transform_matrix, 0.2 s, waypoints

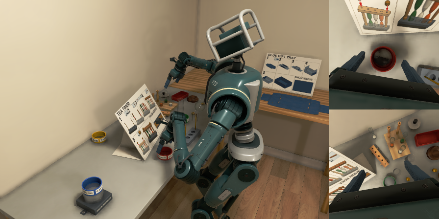R 405 -332 247, 41 -20 -89, -43 -90 1, 110. L 351 116 70, 35 -13 -93, -35 -94 -1, 104. Base. Camera 90 1259 898, 20 -87 -46, -98 -22 0
right matrix: 0.803 -0.434 0.409 0.405 -0.384 -0.901 -0.201 -0.332 0.455 0.005 -0.890 0.247; gripper: 0.110
left matrix: 0.869 -0.354 0.346 0.351 -0.331 -0.935 -0.125 0.116 0.368 -0.006 -0.930 0.070; gripper: 0.104
base: 0.000 0.000 0.000

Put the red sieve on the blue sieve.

right matrix: 0.803 -0.434 0.409 0.405 -0.384 -0.901 -0.202 -0.332 0.456 0.005 -0.890 0.247
left matrix: 0.869 -0.354 0.346 0.351 -0.330 -0.935 -0.126 0.116 0.368 -0.005 -0.930 0.060
